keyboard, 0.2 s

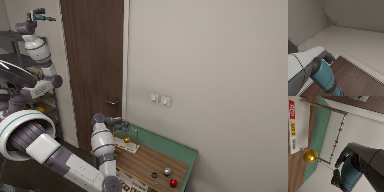R -54 767 1015, 93 31 -22, 19 11 98, 0, tips 24 42 133, 27 69 136, 9 55 82. L -759 30 1434, 60 -12 79, 76 40 -51, 119, tips 21 14 152, 30 -130 154, 6 -130 154. Base. Camera 1016, 3 43 90, 100 -7 0

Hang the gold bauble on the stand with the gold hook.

R> a22 f5 w15 i4 e5 l3
